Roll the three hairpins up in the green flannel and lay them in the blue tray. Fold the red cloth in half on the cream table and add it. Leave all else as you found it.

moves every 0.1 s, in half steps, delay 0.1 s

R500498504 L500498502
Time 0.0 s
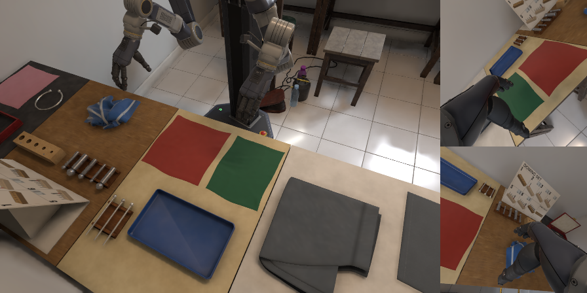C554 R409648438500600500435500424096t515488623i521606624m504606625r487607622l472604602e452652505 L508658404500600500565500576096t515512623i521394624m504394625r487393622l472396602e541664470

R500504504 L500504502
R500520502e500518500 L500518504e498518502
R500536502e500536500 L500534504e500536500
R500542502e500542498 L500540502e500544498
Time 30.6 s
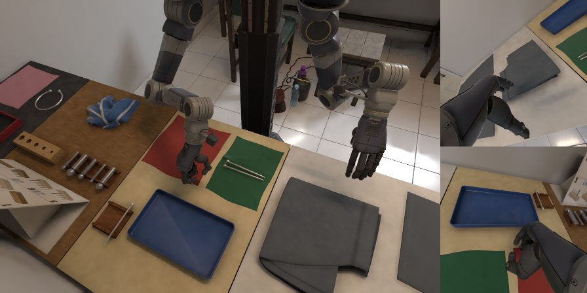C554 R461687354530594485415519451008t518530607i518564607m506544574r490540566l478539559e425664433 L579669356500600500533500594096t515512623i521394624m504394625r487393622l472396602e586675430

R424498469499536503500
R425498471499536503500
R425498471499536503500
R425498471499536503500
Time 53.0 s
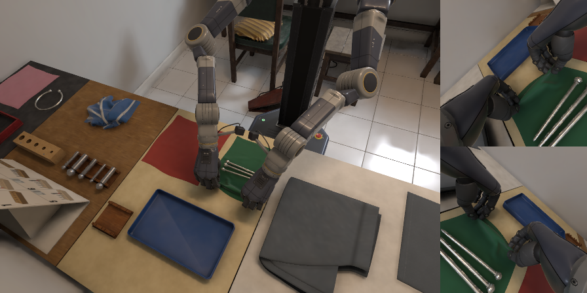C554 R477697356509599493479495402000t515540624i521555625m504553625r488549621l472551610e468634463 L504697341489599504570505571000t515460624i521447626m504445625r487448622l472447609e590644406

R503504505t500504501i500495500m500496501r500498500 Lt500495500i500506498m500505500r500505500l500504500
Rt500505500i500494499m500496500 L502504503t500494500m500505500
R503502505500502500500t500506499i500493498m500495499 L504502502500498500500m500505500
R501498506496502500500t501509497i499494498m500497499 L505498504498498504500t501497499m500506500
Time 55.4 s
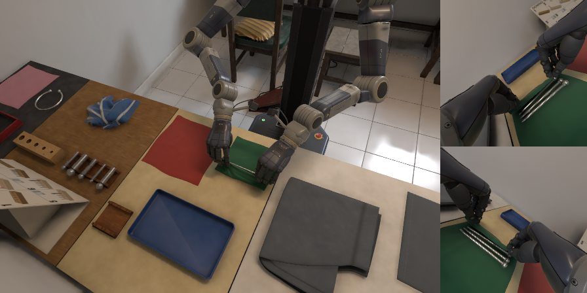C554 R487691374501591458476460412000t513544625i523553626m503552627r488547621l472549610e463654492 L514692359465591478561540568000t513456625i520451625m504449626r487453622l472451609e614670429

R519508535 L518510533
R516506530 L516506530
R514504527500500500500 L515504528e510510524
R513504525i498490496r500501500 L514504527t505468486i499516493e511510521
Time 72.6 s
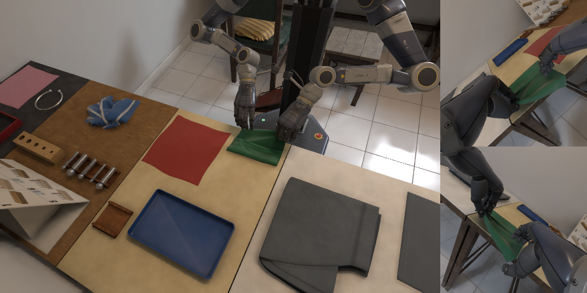C554 R510693417504593464479466408062t514508624i522585626m504585625r488585622l472587609e465660522 L534690397479597492565520574000t514460625i522449626m504452625r488453621l472451609e642653418

R501510502492500503500i499500500
R501510502492500503500
R501510502491502501500
R501510502491502501500
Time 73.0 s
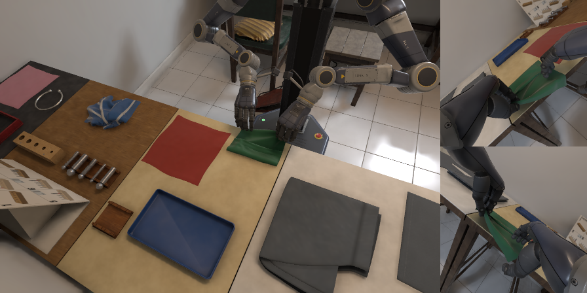C554 R510696417502591458479460411061t515509624i521585626m504585625r488585622l472587609e468662526 L534690397479597492565520574000t514460625i522449626m504452625r488453621l472451609e642653418

R501508502491500501500
R501508502492500503500
R502508503492502503500
R502508503492502503500
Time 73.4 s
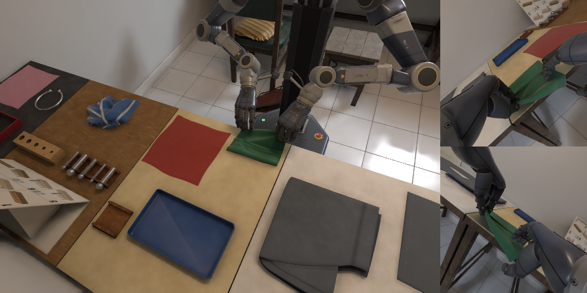C554 R510698417501588453479454414061t515509624i521585626m504585625r488585622l472587609e471663530 L534690397479597492565520574000t514460625i522449626m504452625r488453621l472451609e642653418

R499508503491500501500
R501508502489500502500
R502508503488502503500e513506513
R502510503487502501500e511504510
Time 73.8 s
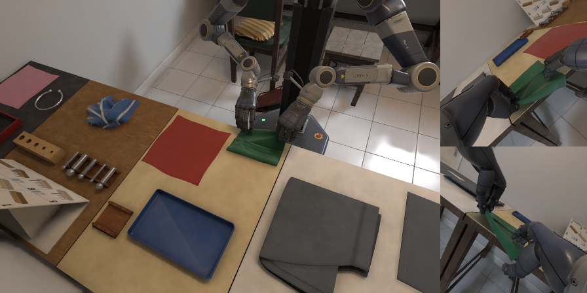C554 R510699417499584446479447418061t515509624i521585626m504585625r488585622l472587609e474665533 L534690397479597492565520574000t514460625i522449626m504452625r488453621l472451609e642653418

R499512498487502501500e508504505
R497512492489500502500e506504499
R496506490494500501500e504504495
R495498491
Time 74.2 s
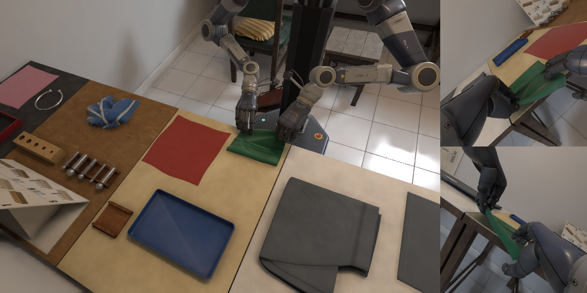C554 R510701415498580440479440422061t515509624i521585626m504585625r488585622l472587609e475665533 L534690397479597492565520574000t514460625i522449626m504452625r488453621l472451609e642653418

R495496489496500500500
R494498487491500501500t500505501i500496500m500496501r500496500l500496500
R493498485488502503500t500506501m500495501r500495500
R494498487488502503500t500505500i500495500m500495500r500495500l500496500e506506491
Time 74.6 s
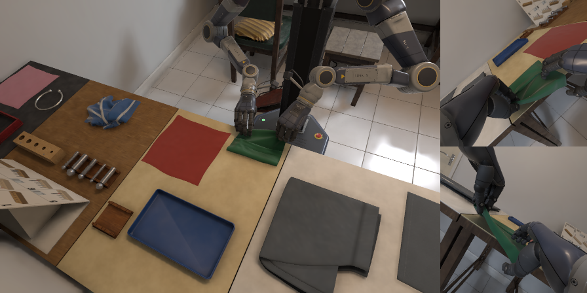C554 R508701412496576435479436426054t515513625i521582626m504581626r488582622l472583609e477667533 L534690397479597492565520574000t514460625i522449626m504452625r488453621l472451609e641653418

R497496492t500504500i500495500m500495500r500495500l500496500e493500488
R498496497t500503500i500495500m500494500r500495500l500496500e488496489
R499494498504500500500t500504500i500495500m500495500r500495500l500496500e492496491
R500492500506500499500t500504500i500494500m500494500r500495500l500496500
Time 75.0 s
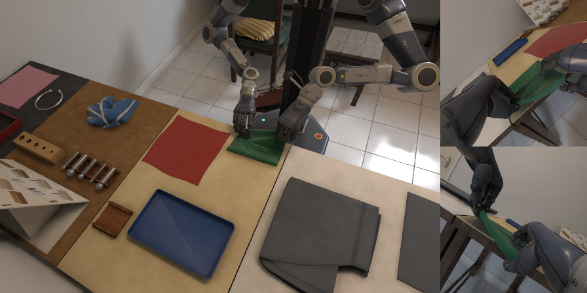C554 R507700410496575434479435427043t515517625i521576626m504575626r488576622l472578609e476666530 L534690397479597492565520574000t514460625i522449626m504452625r488453621l472451609e641653418

R501492502509500499500t500504500i500494500m500494500r500495500l500496500
R501492502511498498500t500505500i500494500m500495500r500495500l500496500
R501492502512498497500t500505500i500494500m500494500r500495500l500495500
R501494502513498499500t500505500i500494500m500494500r500494500l500495500
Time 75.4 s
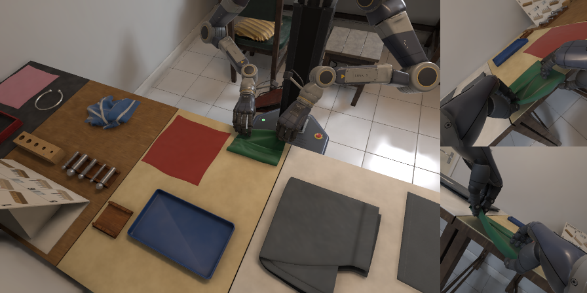C554 R507699410498580440479441422030t515523625i521568626m504568626r488569622l472573609e473665529 L534690397479597492565520574000t514460625i522449626m504452625r488453621l472451609e642653418

R504494502511498498500t500505500i500494500m500494500r500494500l500495500
R504494502511500498500t500506500i500494500m500494500r500494500l500495500
R502496503511500498500t500506500i500494500m500494500r500494500l501494500
R503496505511498498500t500506500i500494500m500494500r500494500l501494500
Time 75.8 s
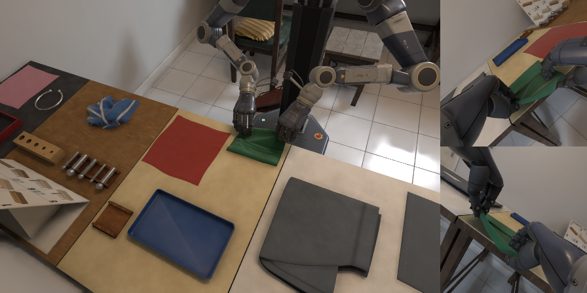C554 R508698411499585447479449417016t516529625i521560626m504560626r488561622l472566609e470663525 L534690397479597492565520574000t514460625i522449626m504452625r488453621l472451609e642653418

R503494505509498499500t499506500i500493500m500494500r500494500l500494500
R504496502506500499500t499506499i500493499m500494499r500494500l500495500
R504498502504500500500t500507499i500493499m500494499r500494500l500494500
R502496503504500500500t500507499i500494499m500494499r500494500l500494500
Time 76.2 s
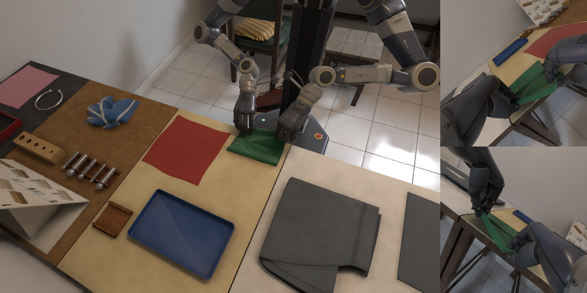C554 R509698412501588452479453414002t515535625i521552625m504553625r488554622l472558610e468662523 L534690397479597492565520574000t514460625i522449626m504452625r488453621l472451609e642653418

R503498505500500500500m500495500r500494499l500494500
R503500505496500500500t500506500i500496499m500496500r500495499l500494500
R504500507491502501500l500495500
R504500507491502501500t500508499
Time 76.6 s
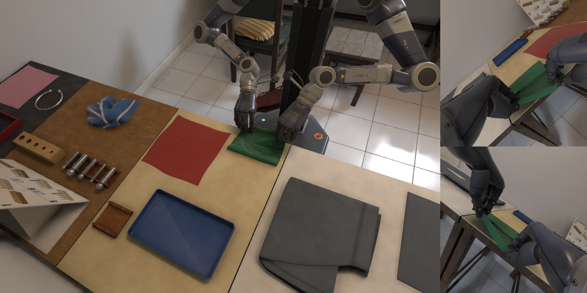C554 R509697412500587450479451415000t515537626i521551626m503550626r488547621l472551610e469662525 L534690397479597492565520574000t514460625i522449626m504452625r488453621l472451609e642653418

Rt501508497i500495498m501496498
Rt501514495i499491497m501495498
R500496500503498501500t501511496i499493497
R497494499506498499500e495496491
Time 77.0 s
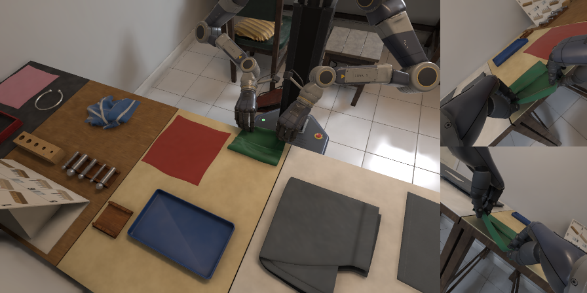C554 R509697413500586449479450416000t515538625i521551626m504548626r488547621l472549610e469663525 L534690397479597492565520574000t514460625i522449626m504452625r488453621l472451609e642653418

R497492499511500498500t501512496i499493497e496498490
R497490499511500498500t501513496i499492497e494498487
R497488499511498498500t501514496i499491497e488494484
R496488498511498498500t501515495i499490496m501495497
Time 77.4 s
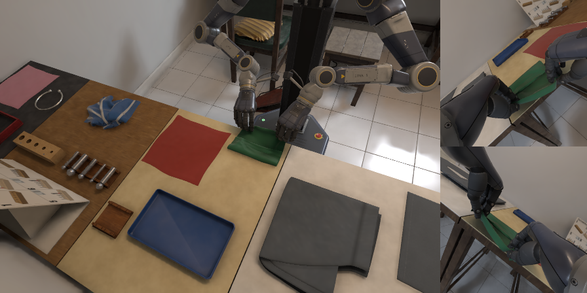C554 R509695412502590456479457412000t515539625i521551626m504548626r488547621l472549610e467662523 L535690397479597492565520574000t514460625i522449626m504452625r488453621l472451609e642653418

R496490498511498498500t501516494
R497490499511500498500t502517494i499489496m501494497
R497490499511500498500t502518494
R497490499511498498500t502519493i498488496
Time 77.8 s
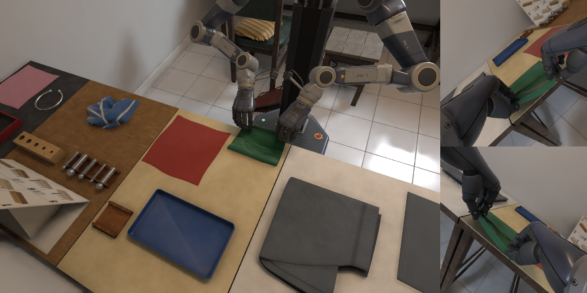C554 R508694412504593464479465409000t515539625i522551626m504548626r488547621l472549610e464659518 L534690397479597492565520574000t514460625i522449626m504452625r488453621l472451609e642653418

R494490499511498498500t502521492i498488495m500493496
R496490498511498498500
R496490498511500498500i499487495
R494490499509500499500
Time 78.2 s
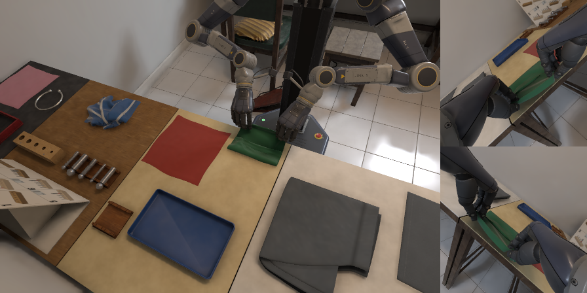C554 R507692411505596472479473406000t515539625i521551626m503548626r488547621l472549610e460655513 L534690397479597492565520574000t514460625i522449626m504452625r488453621l472451609e642653418

R496490500509498499500
R497492499509498499500
hold
hold
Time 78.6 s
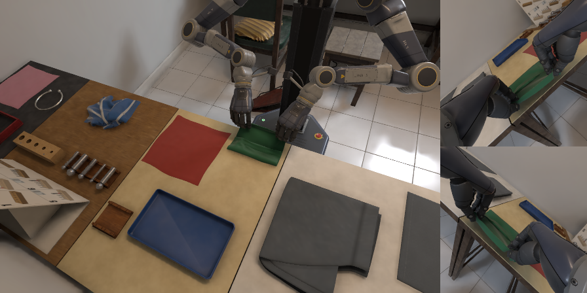C554 R506690411507597477480479404000t515539625i521551626m503548626r488547621l472549610e458653509 L534690397479597492565520574000t514460625i522449626m504452625r488453621l472451609e641653418

R499498503
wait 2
R492492491506500499500 L494492487502500496500
R484484477513500499500 L490484473507502493500
R479480466517498497500 L487480461511502488500
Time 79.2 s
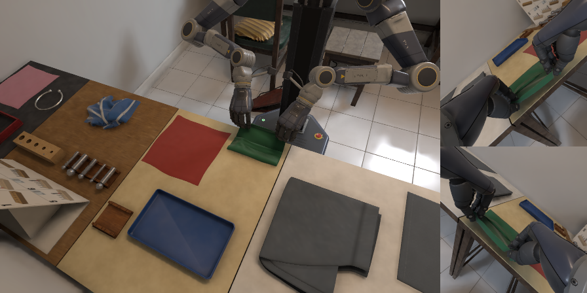C554 R505689410507598480480482404000t515539625i521551626m503548626r488547621l472549610e456650505 L533689395480598493565518574000t514459625i522449626m504452625r488453621l472451609e639651414

R475480459520498497500e478450441 L486480455515502486500
R474484457520498497500e484450440 L483484454515502486500
R476490461520498497500e491456444 L484490456513500487500
R476496461520498497500e498462447 L485496457512500485500
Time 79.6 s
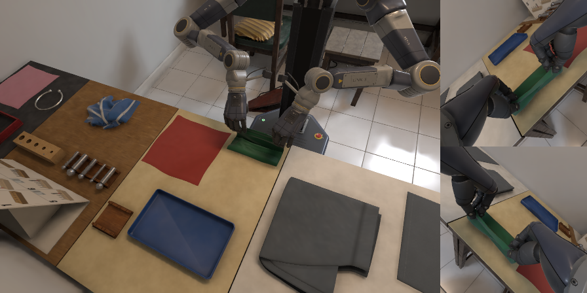C554 R501686401510599495481497402000t515539625i521551626m503548626r488547621l472549610e453640492 L529686387490599505568503574000t515459625i522449626m504452625r488453621l472451609e631642404

R476500461520498497500 L485500457514502484500
R476504461520498497500 L484504456515502486500
R477506463520498497500 L485506457513502487500
R477508467518498498500 L487508461513502487500e455474481
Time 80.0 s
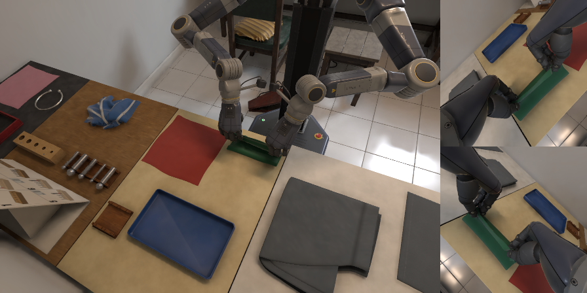C554 R497686393513599510483512402000t515539625i521551626m503548626r488547621l472549610e455634481 L525686378500599516568488572000t515459625i522449626m504451625r488453621l472451609e621636399

R478510469516500499500 L488510462510500486500
R478512469516500499500 L490512464510500486500
R479512470516498499500 L491514466511502488500
R481514474515498498500 L492514468510502489500
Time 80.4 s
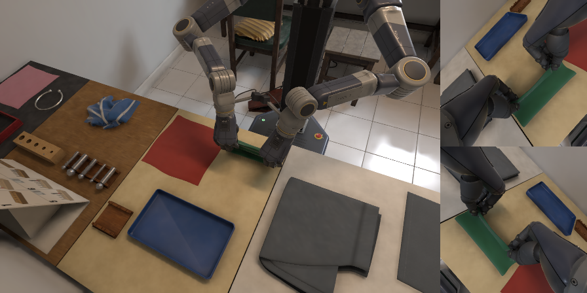C554 R493689386515596523485525404000t515539625i521551626m503548626r488547621l472549610e459631471 L521689371509596526567475569000t515459625i522449626m504451625r488453621l472451609e610632396

R484516477513498499500 L494516471510502489500
R486518481512498500500 L494518475508500490500
R485518483512500500500m501494497 L497518480506500491500t502482493
R489514490507500500500t501510496i500496498m501502499r499508502l498506501 L500514486t501492496i499505498m500496500r499493502l498494501
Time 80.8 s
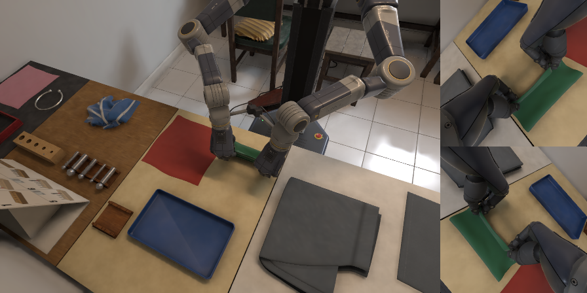C554 R491692380517593532487535407000t515539625i521551626m503548626r488547621l472549610e465630464 L519692366516593533566465566000t515459625i522449626m504451625r488453621l472451609e600630397

R492508495t501492499i501513501m501514500r499518502l497518501 L503508489501500497500t500510500i500487501m500483501r499485501l498482501
R494504499t500479500i500524500m500524501r499529501l501528500 L505504492499500498500t500523500i499477499m500479500r499474501l500475500
R496500500498500501500t500476500i499523499m500524499r501519499l502521499 L503500498498500501500t500525501i499478500m501479500r500481500l502478499
R500498500t500484500i500515498m500515499 L500498500497500502500t500516500i499486499m501487500r501490499l503490499
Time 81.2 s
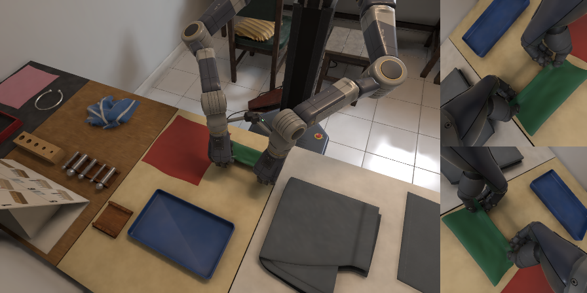C554 R489694379516593534487536408026t515527625i521568627m504567627r487570623l471572611e467631463 L519694364518593534566463566026t515473625i521432626m504433625r487432623l471430610e599630397

R500498500497500499500t500494500i500505499r501504499l501504499 Lt500506500i500495499m500493500r501494499l501494499
Re499494498 L502500499498500501500
R500498500498500501500
R499498498497500502500 L500498500498500501500
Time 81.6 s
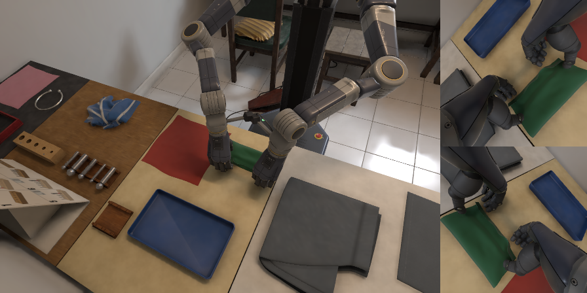C554 R489694379517593533487535407045t515516625i521577625m504577625r488577622l472579609e466630463 L518694363517593532566465567045t515484625i521424625m504423625r488423622l472421609e599631397

L500498500
R501500502497502499500 L500498500497500502500
R500498500 L500498500
R500498500498500501500
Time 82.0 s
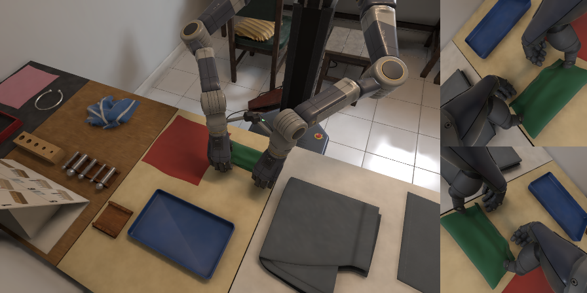C554 R489694378517594531486533407045t515516625i521577625m504577625r488577622l472579609e466630463 L518694363516594531566467567045t515484625i521423625m504423625r488423622l472421609e600631397

R500498500497500502500 L500500500499500503500
R500498500
R500498500497500499500 L500498500498500501500
R500498500497500499500 L500498500497498502500
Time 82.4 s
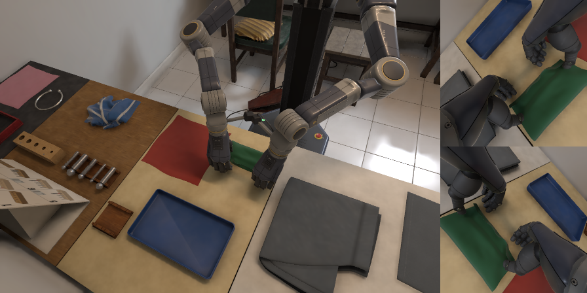C554 R488694377516594529486532406045t515516625i521577625m504577625r488577622l472579609e465630464 L518694362515594530567468567045t515484625i521423625m504423625r488423622l472421609e600631397

R499500498496500500500 L499498498495498503500
R498500497492500503500 L500500496494500506500
R497498495490502504500 L500500496494500506500
R497498495489502502500 L498498497493498507500e509500499
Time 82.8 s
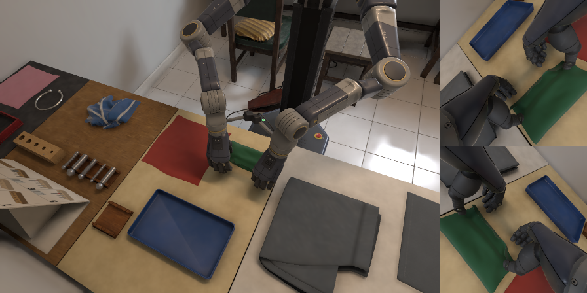C554 R488694376515596525485527405045t515516625i521577625m504577625r488577622l472579609e464631465 L517694361511596527567473569045t515484625i521423625m504423625r488423622l472421609e602632397

R497500495489500502500 L497498495491498508500
R498502497489500502500 L497500492491500508500
R497500495489502502500 L499502494493500507500
R497500495489502502500 L499500494493498507500
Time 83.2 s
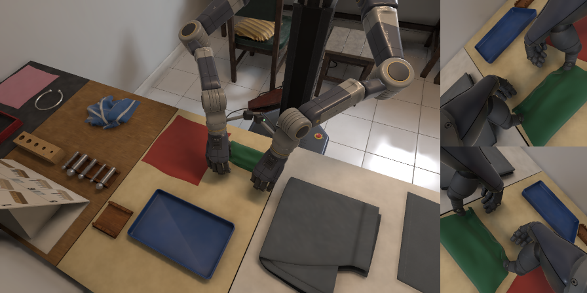C554 R487695374514598517484519403045t515516625i521577625m504577625r488577622l472579609e463633467 L516695359506598521568481571045t515484625i521423625m504423625r488423622l472421609e605633397

R497500495489502502500 L497500495493498507500
R497500495489502502500 L497500495493500507500
R496500493489500502500 L497500492491500508500
R495500491489500502500 L496500490491498508500
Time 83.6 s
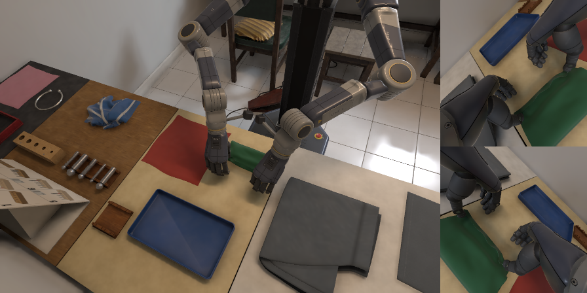C554 R486695372513599509483511402045t515516625i521577625m504577625r488577622l472579609e462634469 L515695357500599515568488572045t515484625i521423625m504423625r488423622l472421609e607635398

R494500490488502503500 L496500490491498508500
R494500490487502501500 L495500489491498508500
R494500490487502501500 L495500489491498508500
R494500490488502503500 L495500489491500508500
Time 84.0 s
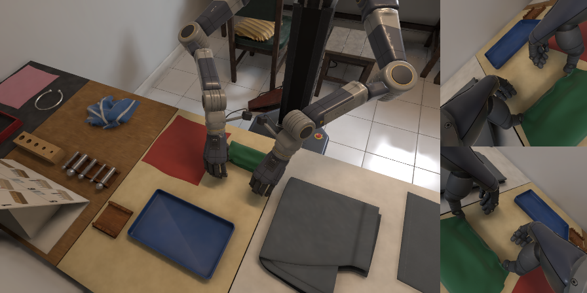C554 R484695369511599500482502402045t515516625i521577625m504577625r488577622l472579609e462636471 L514695354494599509568498574045t515484625i521423625m504423625r488423622l472421609e608637398

R497498492488500503500t500497500i500503500m500503500r500504500l500503500 L497498492491500508500t500503500i500496500m500496500r500496500l500496500
R501482502492500503500t500495500i500505500m500506500r500506500l500505500e491494505 L503482501494498506500t500505500i500494500m500495500r500494500l501495500e511496498
R506466513m500505500l500505500 L507466515e516488495
R511456526 L513458525l500498500e520486495
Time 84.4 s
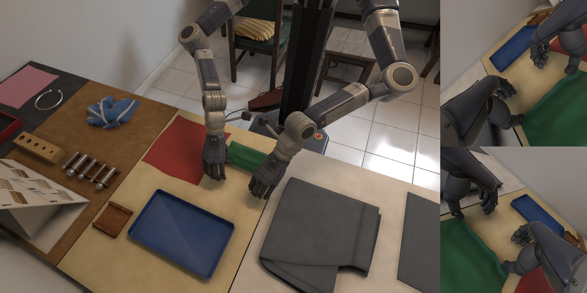C554 R483693368509599493481495402053t515513625i521581625m504581625r488582622l472583609e460635473 L513693353489599503567505574053t515487625i521419625m504419625r488418622l472416609e611636398

R518458536502502499500i500501500 L518458533502498499500
R520470551503506498500 L527468547502496499500
R526482564502508499500 L535482561502494499500
R528492572502508499500e485512540 L539492567502490499500e542514511
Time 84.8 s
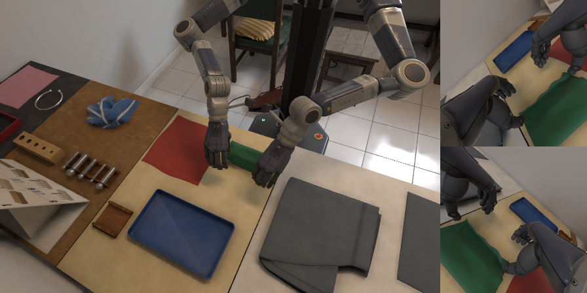C554 R487686377510599494478496402056t515511625i521582625m504582625r488583622l472585609e456636480 L518685361489599504565504576055t515488625i521418625m504418625r488417622l472415609e619636399

R528496572502510499500e486512539 L539496567502490499500e538514512
R522498559501508502500 L532498555500492500500e529514513
R517498543501506502500 L524500539500494500500
R509500523 L513500520
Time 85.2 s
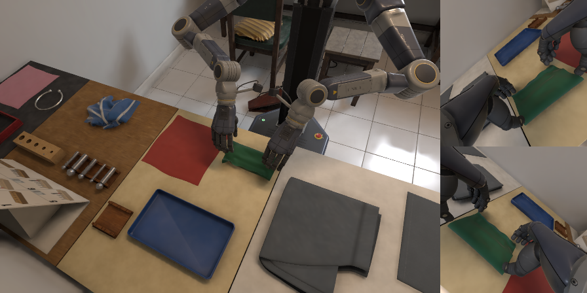C554 R493685391509599493472496404056t515511625i521582625m504582625r488583622l472585609e454639488 L526685374489599503560504580055t515488625i521418625m504418625r488417622l472415609e627640402

hold
hold
hold
R510502496502496499500 L500502500501504497500
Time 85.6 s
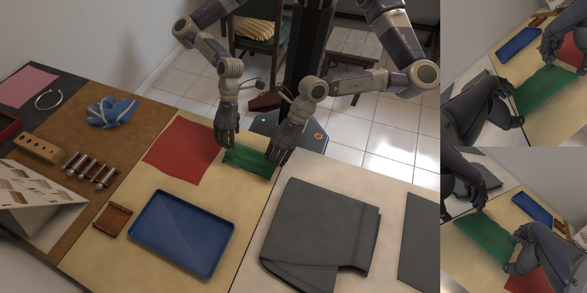C554 R493685392509599494471496404056t515511625i521582625m504582625r488583622l472585609e454639488 L527685375489599503559504580055t515488625i521418625m504418625r488417622l472415609e627640402

R516508492502494499500 L499506498501508497500
R517512489502494499500 L495512496502512499500
R519512488502494499500 L495516496502514499500
R519512488500492500500 L495512496502514499500
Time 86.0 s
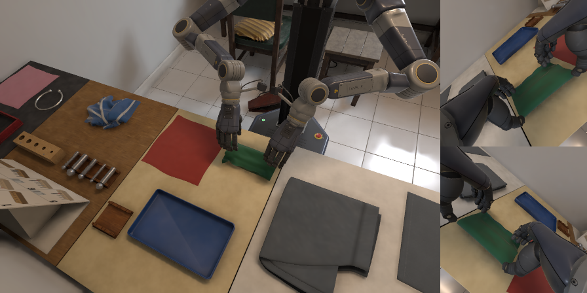C554 R496687390510599496475498403056t515511625i521582625m504582625r488583622l472585609e455639485 L526687375491599505565502576055t515488625i521418625m504418625r488417622l472415609e627639402

R517512489500492500500t500496500i500504500m500504500r500504500l501502500 L496510498500510500500t500504500i500497500m500496500r500496500l500497500
R510518496 L500516500500504500500
R504526500l500502500 L501526502
R501528502e504508500 L501528502
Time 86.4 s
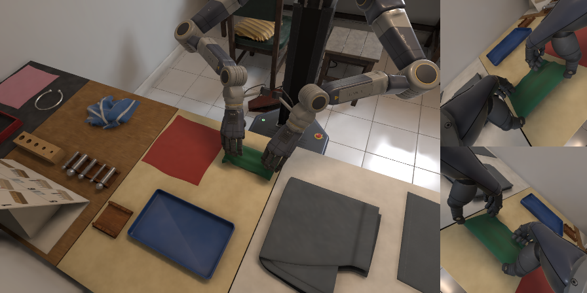C554 R499691388510599496479499402062t515508625i521585625m504586625r488586622l473587609e457641483 L525691374492599506569501572062t515492625i521415625m504415625r487414622l472412609e626640402

R499526503l500501500 L501526502
R499522503502500499500 L501522502502502499500e496502500
R501518502t500503500i500495500m500496500r500496500l500496500 L501518502t500496500i500505500m500504500r500504500l500504500e494498499
R503510501m500495500r500495500 L501510502t500495500i500506500m500505500r500505500l500505500
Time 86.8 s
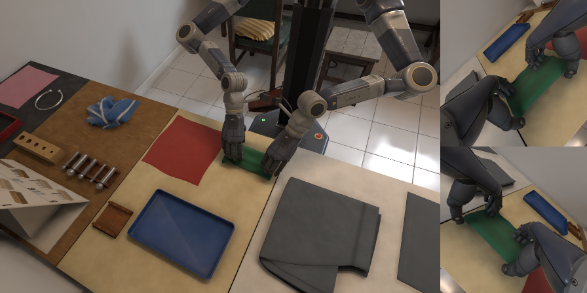C554 R499697388511599497479500402063t515508625i521586625m504586625r488587622l473588609e458642483 L525696374493599507570500572062t515492625i521415625m504414625r487414622l472412609e626642403

R501504502498500501500t500503500i500495500m500495500r500495500l500496500 L502504503498498501500i500506500m500505500r500505500l500505500
Rt500503499i500495500m500495500r500495500l500496500 L502504503t500496499i500505500m500505500r500505500l500505500
Rt500503499i500495500m500495500r500495500l500496500 L502504503500500500500i500505500m500505500r500505500l500505500
Rt500504500i500495500m500495500r500495500l500496500 Lt500496500i500505500m500505500r500505500l500505500
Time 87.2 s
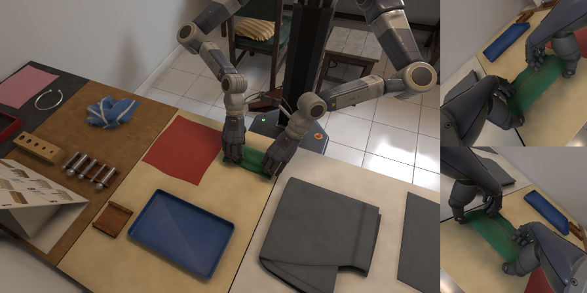C554 R499697388510599496479498402053t515512624i521578625m504581625r488580622l473581609e458643484 L525697374492599506569502572050t515486624i521423625m504419625r488420622l472420609e626642403

Rt500505500i500495500m500495500r500495500l500496500 Lt500496500i500504500r500505500l500505500
Rt500505500i500495500r500495500l500496500 Lt500496500i500504500m500504500r500505500l500505500
Rt500505500i500495500m500496500r500495500l500496500 Lt500496500i500504500m500504500r500505500l500505500
Rt500504500i500495500m500496500r500495500l500496500 L501502502t500496500i500504500m500504500r500505500l500505500
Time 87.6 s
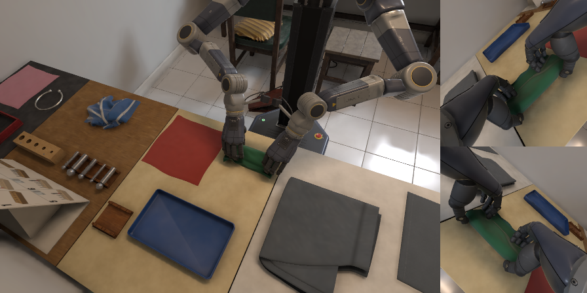C554 R499697388510599496479498402042t515517624i521572625m504576625r488573622l472576609e458643484 L525697374491599506570502572042t515482624i521428625m504422625r488427622l472426609e626642403

Rt500504500i500495500m500496500r500495500l500496500 Lt500496500i500504500m500504500r500505500l501505500
Rt500504500i500495500m500496501r500495500l500496500 Lt500496500i500504500m500504500r500505500l501505500
Rt500505500i500495500m500496501r500495500l500495500 Lt500496500i500504500m500504500r500505500l500505500
Rt500505500i500495500m500496501r500495500l500495500 Lt500496500i500504500m500504500r500505500l500505500
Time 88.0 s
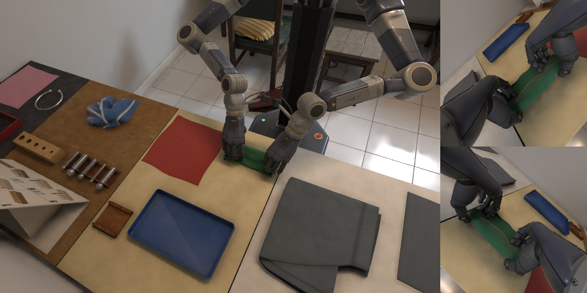C554 R499697388510599496479498402034t515520624i521566625m504572625r488567622l472571609e458643484 L525697374492599506570502572034t515479624i521433625m504426625r488433622l473433609e626642403

Rt500505500i500494500m500495500r500495500l500495500 Lt500495500i500504500m500504500r500505500l500505500
Rt500506500i500493500m500495500r500494500l500494500 Lt500495500i500504500m500504501r500506500l500505500
Rt500502500i500494499m500495500r500494499l500494500 Lt500495500i500504500m500504501r500506500l500505500
Ri500497499m500495500r500493499l500494500 Lt500495500i500504500m500504500r500506500l500505500
